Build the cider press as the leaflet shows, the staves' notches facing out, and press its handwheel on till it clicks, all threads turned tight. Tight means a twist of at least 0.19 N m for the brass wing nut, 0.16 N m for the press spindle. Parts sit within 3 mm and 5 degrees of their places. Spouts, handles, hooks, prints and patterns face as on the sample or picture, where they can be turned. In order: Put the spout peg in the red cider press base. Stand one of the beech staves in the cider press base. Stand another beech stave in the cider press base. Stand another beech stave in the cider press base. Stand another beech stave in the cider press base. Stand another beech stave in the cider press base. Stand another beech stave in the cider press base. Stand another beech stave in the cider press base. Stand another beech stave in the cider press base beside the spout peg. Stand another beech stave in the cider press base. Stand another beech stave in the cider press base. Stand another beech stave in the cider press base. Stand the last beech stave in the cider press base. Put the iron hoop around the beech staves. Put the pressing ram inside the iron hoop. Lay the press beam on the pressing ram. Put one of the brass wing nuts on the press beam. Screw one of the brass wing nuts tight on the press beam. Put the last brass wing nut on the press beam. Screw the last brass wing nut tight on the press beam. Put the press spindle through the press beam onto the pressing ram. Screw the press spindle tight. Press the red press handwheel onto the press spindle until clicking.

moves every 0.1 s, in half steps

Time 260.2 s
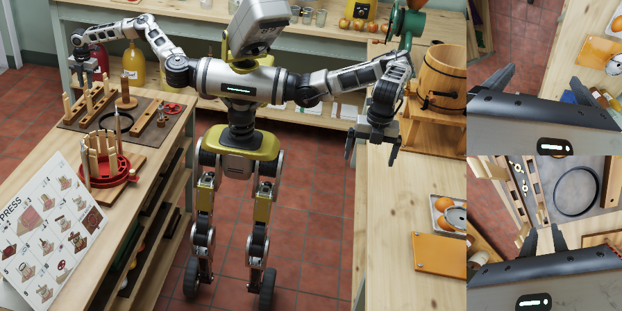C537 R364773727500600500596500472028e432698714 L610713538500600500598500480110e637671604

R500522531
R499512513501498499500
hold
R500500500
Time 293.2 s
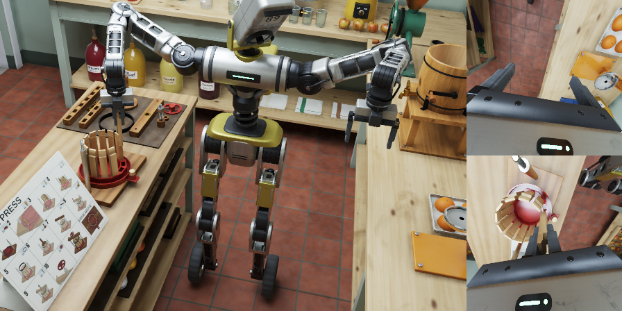C537 R415757637500600500598500521013e410685706 L614713560500600500598500479110e641671625

R499594501
R500568500500498500500
R500542500
R500520500
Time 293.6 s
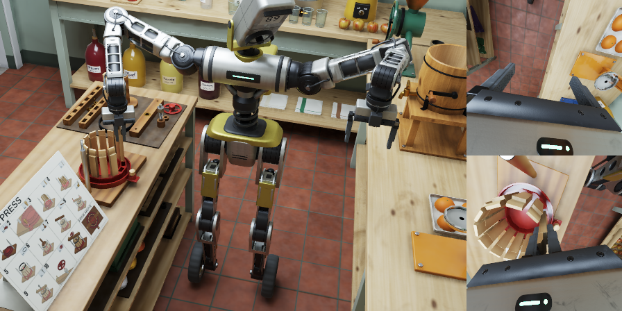C537 R415776637500600500598500522013e407688701 L614713559500600500598500479110e641671625

hold
hold
hold
R501508499
R501518499
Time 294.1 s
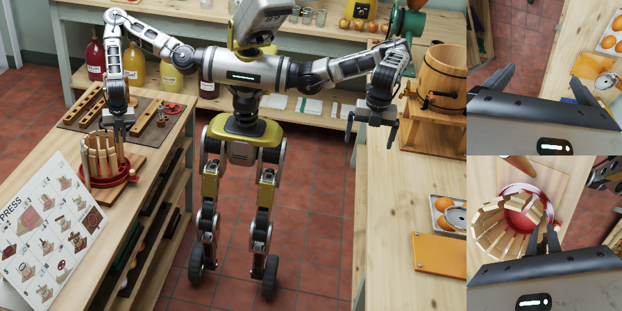C537 R415777637500600500598500522013e406689700 L614713560500600500598500479110e641671625

R500530500
R500536500
R501536501
R500530500
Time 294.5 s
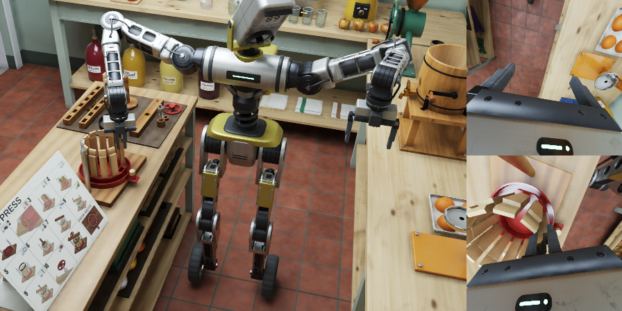C537 R416784637500600500598500522013e404691697 L614713559500600500598500479110e641671625

R500516500
hold
hold
R500500500500500500515
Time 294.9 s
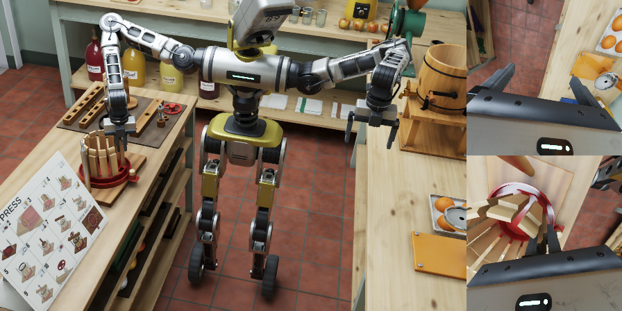C537 R416787637500600500598500522013e404692696 L614713559500600500598500479110e641671625

hold
hold
hold
R500498500
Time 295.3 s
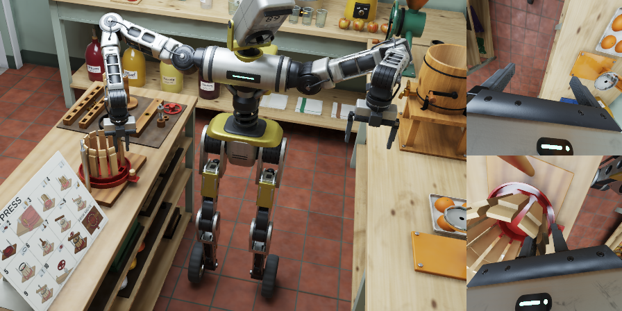C537 R416787637500600500598500522028e404692696 L614713559500600500598500479110e641671625

R500486500
R500470500
R500446500
R496430504500502500500e521478535
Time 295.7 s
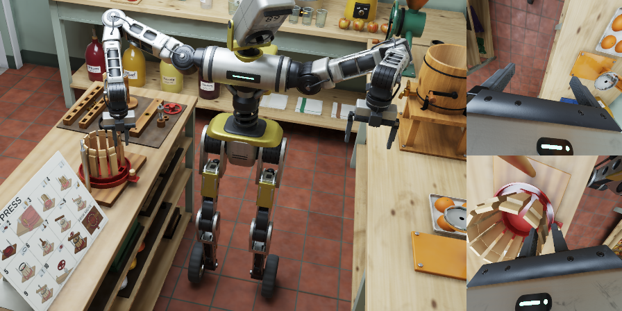C537 R415780637500600500598500522028e406689699 L614713559500600500598500479110e641671625

R475428517500504500500
R452438534500506500500
R432454551500508500500
R424466562500510500500
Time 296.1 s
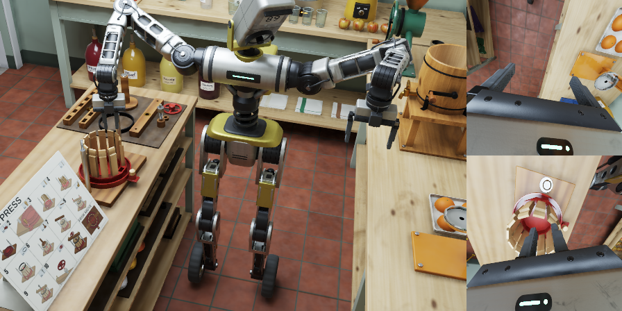C537 R404766645500600500599500517028e414682709 L614713559500600500598500479110e641671625

R422476572500510500500
R424482576500510500500
R426488582500510500500e535498538
R431492586500510500500e531502534
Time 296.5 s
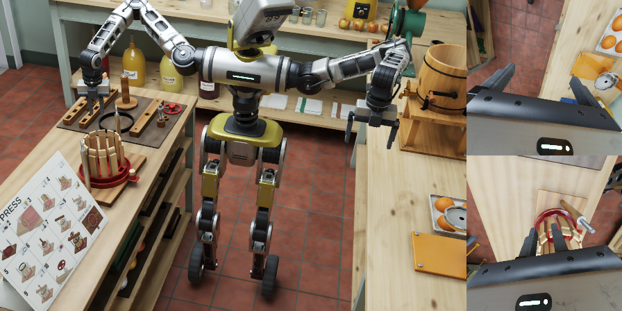C537 R390762660500600500600500510028e423679718 L614713559500600500598500479110e641671625

R438496590501510501500
R443498593501510501500
R446500596500510500500
R452500599500510500500
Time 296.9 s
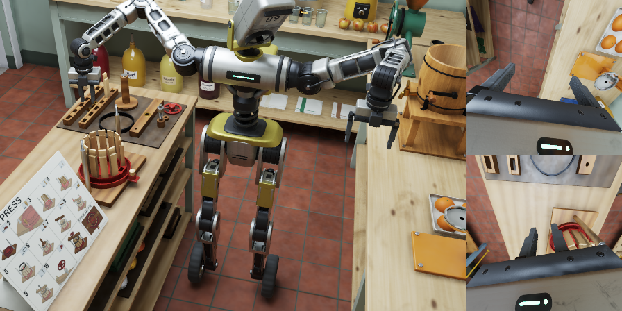C537 R377762680500600499600500502028e428679724 L614713559500600500598500479110e641671625

R458502602503510500500
R463506602501510501500
R469508605501510501500
R474508607500510500500
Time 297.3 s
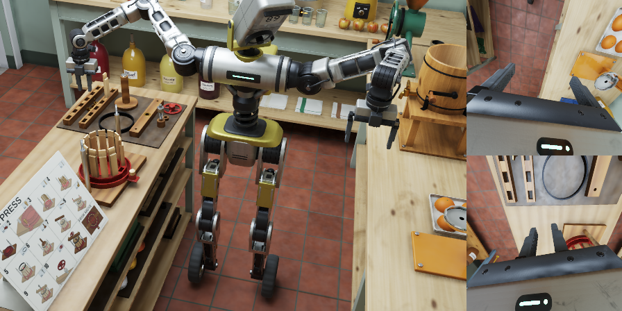C537 R369763705500600500600500494028e432682728 L614713559500600500598500479110e641671625

R480508607500510500500
R486510607501510501500
R493512609501510501500
R499514609500512500500
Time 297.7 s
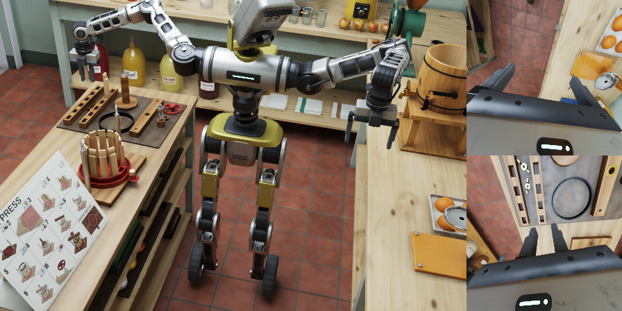C537 R366765726500600499599500487028e435688732 L614713559500600500598500479110e641671625

R506516607500510500500
R511518607503510500500
R516518606503510500500
R520520605500510500500
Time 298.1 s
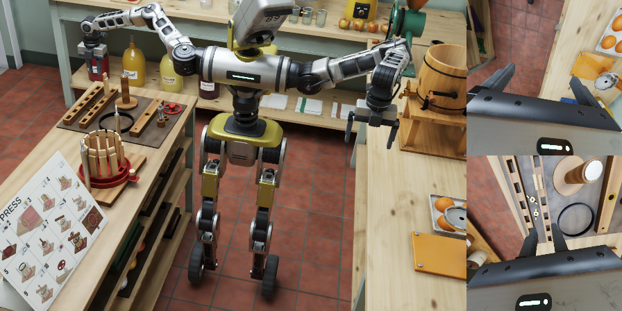C537 R369769752500600500598500479028e437695735 L614713559500600500598500479110e641671625

R524524598500508500500
R525526585501508501500
R520524559
R514520534
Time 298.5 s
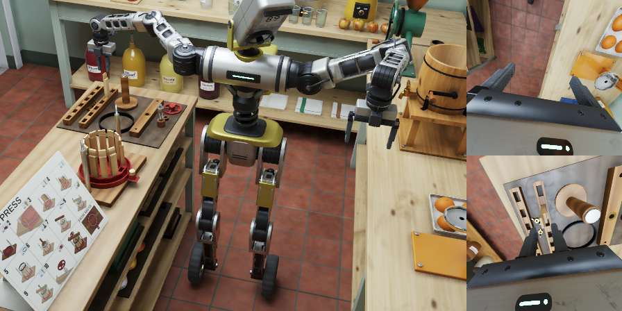C537 R374774767500600499597500474028e437703736 L614713560500600500598500479110e641671625

R504512513501502499500
hold
hold
hold
R500508500
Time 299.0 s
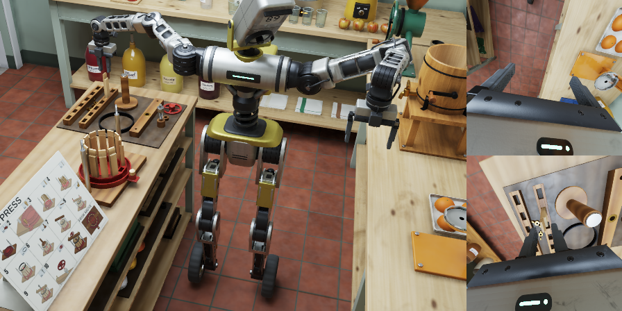C537 R374776769500600500596500473028e436705736 L614713559500600500598500479110e641671625

R500520500e500506497
R499536499e493514496
R499548499
R499556499
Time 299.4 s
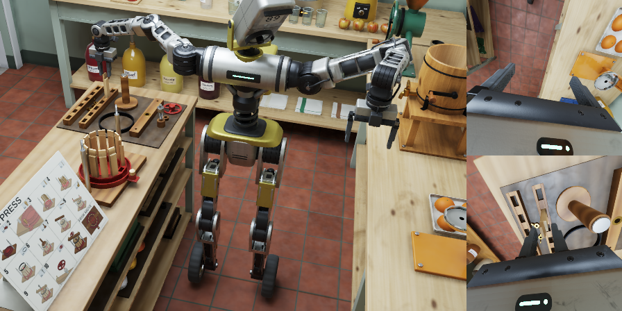C537 R374781769500600500596500473028e435708735 L614713559500600500598500479110e641671625

R500556500
R500542500501500501500
R500526500
R500512500
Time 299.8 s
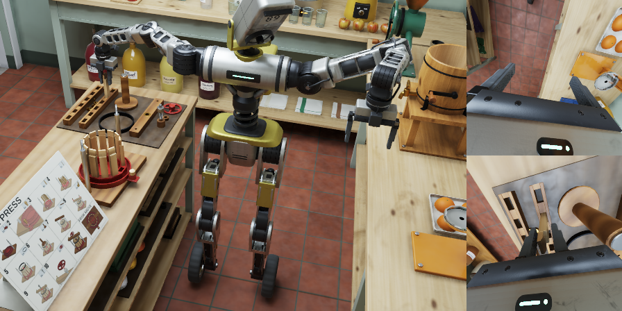C537 R374792768500600500596500473028e434714734 L614713559500600500598500479110e641671625

hold
hold
R500500500500500500472
hold
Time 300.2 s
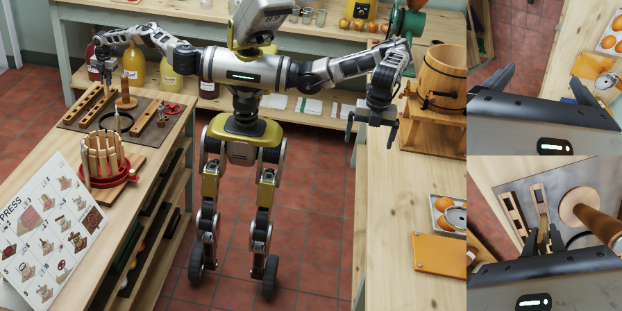C537 R374792768500600500596500473014e434715734 L614713559500600500598500479110e641671625

hold
hold
R500498500
R500486500
R500470500
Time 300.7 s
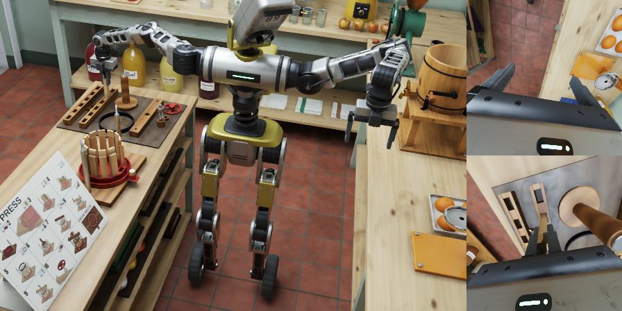C537 R374791768500600500596501473013e434714734 L614713560500600500598500479110e641671625

R499450496
R494438486
R484432459
R476434434e504438499
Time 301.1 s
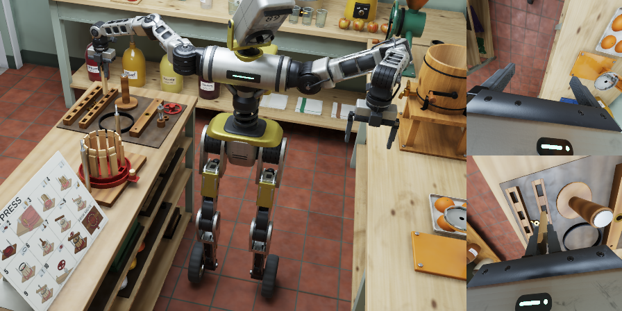C537 R373781766500600501596501473013e436705736 L614713560500600500598500479110e641671625

R475438415e501436493
R477444407e499442490
R482448402e499446487
R484450400e496450484
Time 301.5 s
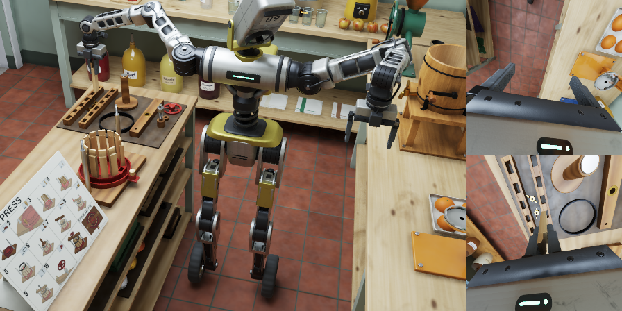C537 R368767745500600501596501473013e436692734 L614713560500600500598500479110e641671625

R489452398497502500500
R493454397
R499458397
R504458397500500500500
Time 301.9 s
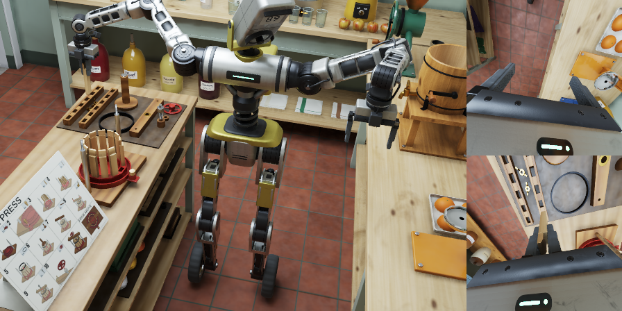C537 R366758726500600500596500472013e435683730 L614713560500600500598500479110e641671625

R509460395
R513460397e492462475
R518464397
R523466395
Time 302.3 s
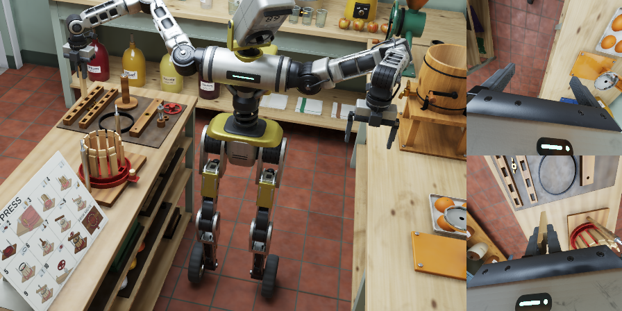C537 R368749703499600501596501472013e434674725 L614713560500600500598500479110e641671625

R528468395
R534468398499502499500
R538472400
R544476400e483500486
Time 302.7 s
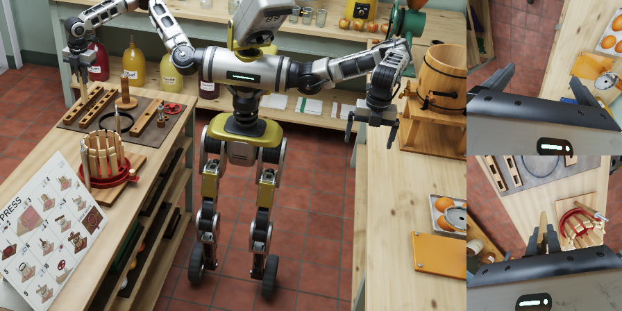C537 R374742681500600500596500471013e432669720 L614713559500600500598500479110e641671625

R551480401e475524497
R552482405e472518489
R557486407e473500476
R564492408500502500500
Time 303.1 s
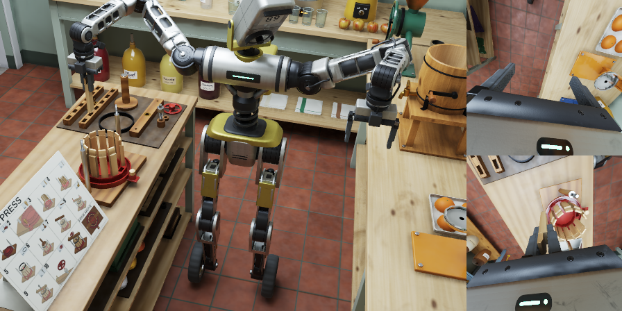C537 R387737657500600500596500472013e426671716 L614713560500600500598500479110e641671625

R569498411
R574506415
R576518421
R576532426
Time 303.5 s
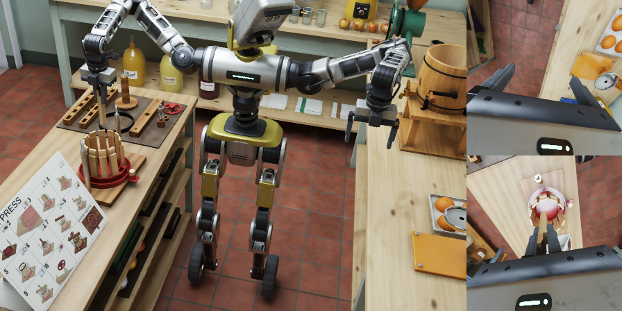C537 R400738641499600501596501471013e419670707 L614713560500600500598500479110e641671625

R569554439
R558574453
R535594473
R514604489
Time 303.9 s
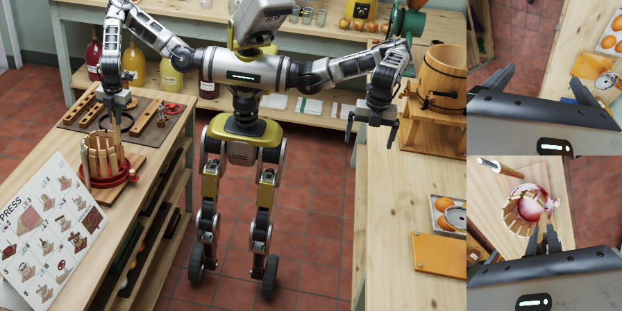C537 R415754628499600501596501471013e410675696 L614713559500600500598500479110e641671625

R503604497
R500596500
R499572501
R499544501
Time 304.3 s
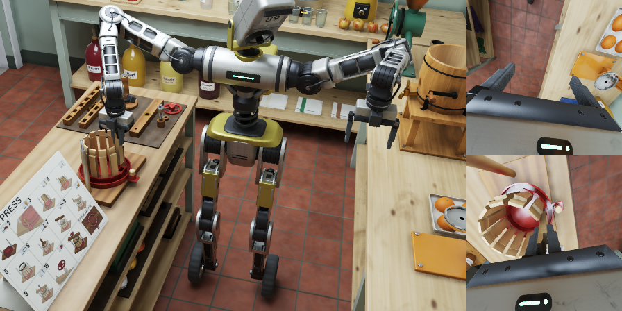C537 R415774628500600500596500471013e404683690 L613713559500600500598500479110e641671625

R499518501
hold
R500500500
hold
R500502500500502500500
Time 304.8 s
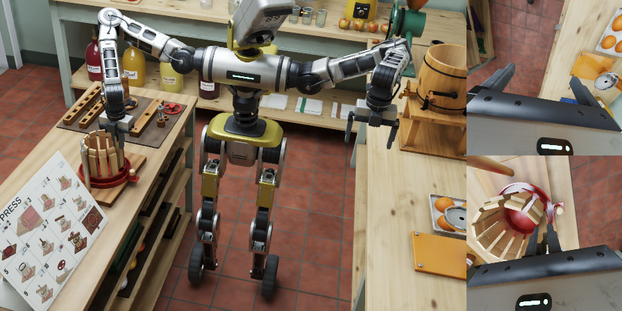C537 R415776628500600500596501471013e404685689 L614713559500600500598500479110e641671625

R501508499499502499500
R503518500499502499500
R501530501
R500538500
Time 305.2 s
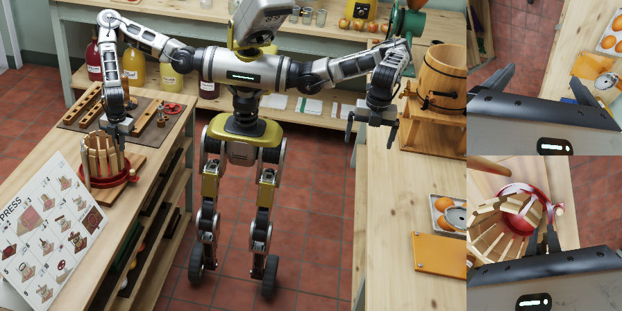C537 R415780628500600500595500469013e403687688 L614713560500600500598500479110e641671625

R500538500
R500530500
R500516500
hold
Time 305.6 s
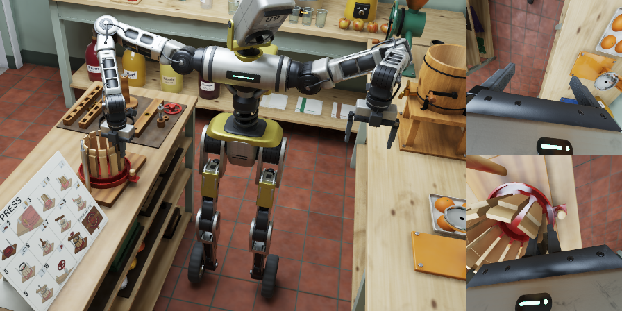C537 R415786628500600500595500469013e401691686 L614713559500600500598500479110e641671625

hold
R500502500500500500515
hold
hold
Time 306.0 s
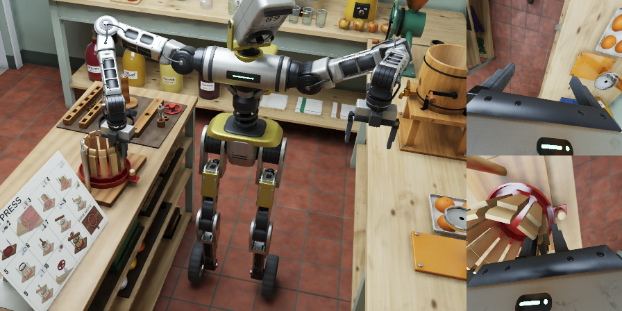C537 R415787628500600500595500469028e401691686 L614713559500600500598500479110e641671625

hold
R500494500
R500484500
R499468499
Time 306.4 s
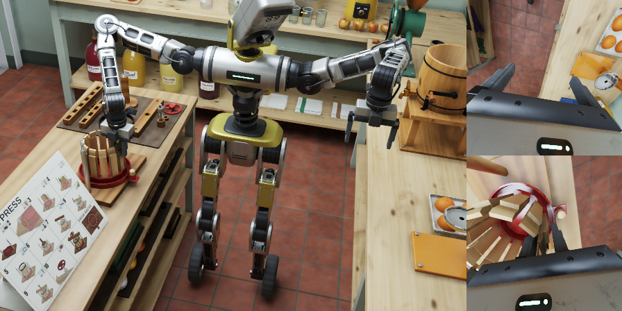C537 R415785628500600500595500469028e401690687 L614713559500600500598500479110e641671625

R501448499
R504432501500502500500
R510424507
R518434516501504499500
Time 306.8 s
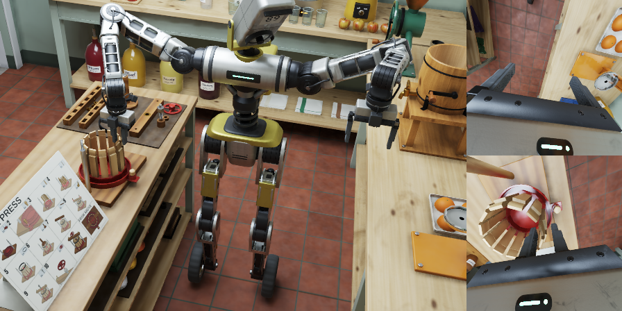C537 R417770629500600500595500468028e405681691 L614713559500600500598500479110e641671625

R531460525501504499500
R534484525500504500500
R528498520
R516504513
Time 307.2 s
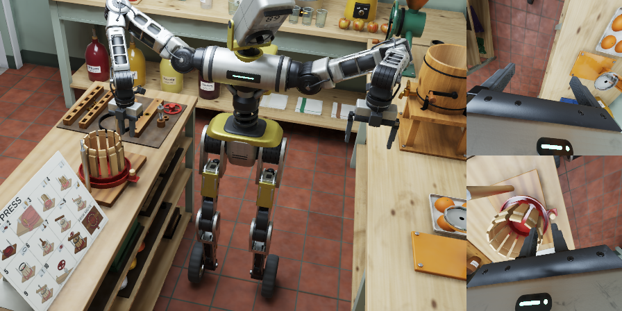C537 R423767634500600500594500466028e410675695 L614713560500600500598500479110e641671625

R506504506
hold
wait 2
B508500500
B521500500
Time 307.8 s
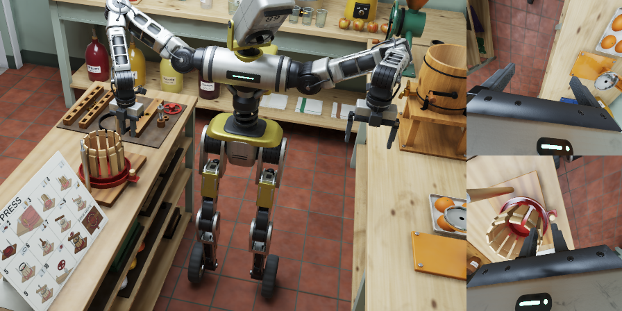C537 R423767634500600500594500466028e410675694 L614713559500600500598500479110e641671624

B536500500
R499502493 B547500500
B556500500
B560500500
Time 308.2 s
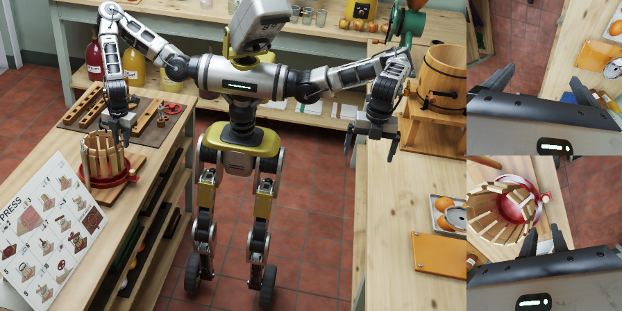C537 R420767618500600500594500466028e406675675 L610713543500600500598500479110e637671605

B561500499
B558500499
B552500500
B542500500
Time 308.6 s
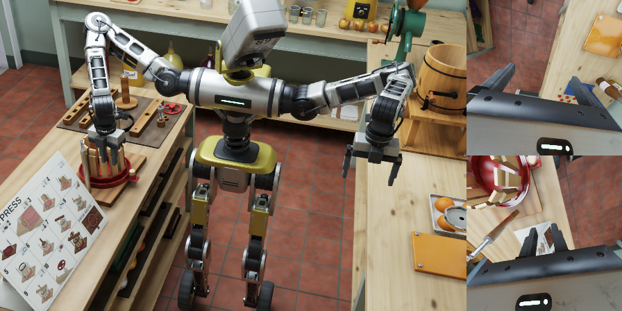C537 R414767590500600500594500466028e400675651 L604714515500600500598500479110e632671581

B530500500
B516500500
B504500496
B499500485
